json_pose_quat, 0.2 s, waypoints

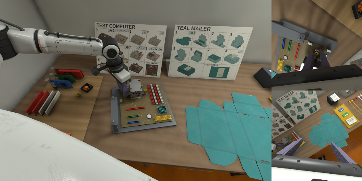R 369 -219 389, 42 3 -91, -34 -92 -19, 128. L 472 240 51, 7 -10 -99, 48 87 -5, 24. Base. Camera 141 31 528, 59 26 -77, 40 -92 0
{"right": {"position": [0.369, -0.219, 0.389], "rotation": [0.055, -0.957, 0.190, -0.210], "gripper": 0.128}, "left": {"position": [0.472, 0.240, 0.051], "rotation": [0.046, 0.248, 0.967, -0.039], "gripper": 0.024}, "base": [0.000, 0.000, 0.000]}

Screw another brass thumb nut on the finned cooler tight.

{"left": {"position": [0.471, 0.241, 0.063], "rotation": [0.043, 0.184, 0.981, -0.043], "gripper": 0.033}}
